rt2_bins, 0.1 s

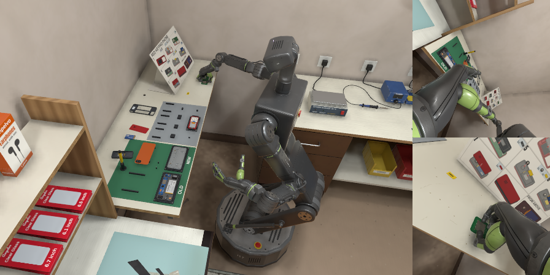R 604 -473 -5, 1 0 -100, 96 29 1, 11, tips 17 28 106, 18 65 108, 6 44 66, -9 40 59, -21 40 53. L 118 346 267, 57 -77 28, -81 -49 32, 96, tips 15 12 123, 21 -106 124, 4 -106 125, -13 -107 122, -28 -104 102. Base. Camera -125 1127 1193, 29 -65 -70, -91 -42 2

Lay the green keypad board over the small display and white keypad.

0 128 129 134 128 125 128 255 128 128 128 128 128 128 128 128 128 128 128 128 128 128 128 128 128 128 128 128 128 0 128 128 128 128 128 128 128 128 128 128 128 128 128 128 128 128 128 128
